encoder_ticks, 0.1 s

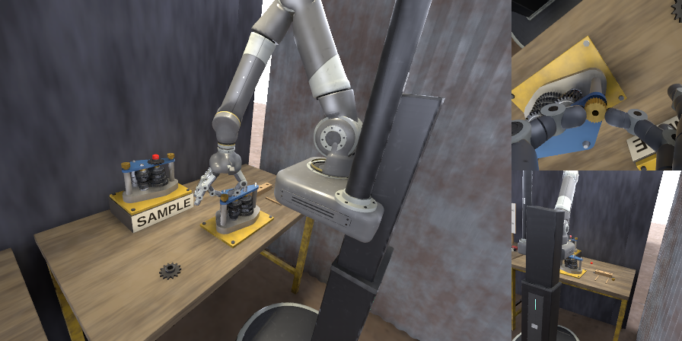R joints -6 22 16 138 -23 24 -24, 389 124 170, 0 0 -100, 58 82 0, 21, tips 0 -25 159, 30 98 175, 0 20 160, -30 99 175. Torso joints 872. Base. Camera -158 665 589, 56 -74 -37, -77 -63 9
1980,2303,2226,3621,1785,2323,1770,21,0,-25,159,30,98,175,0,20,160,-30,99,175,872,0,0,2048

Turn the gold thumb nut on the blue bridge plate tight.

1910,2297,2148,3621,1869,2317,2011,6,0,-18,156,30,94,177,0,12,156,-30,98,175,872,0,0,2048
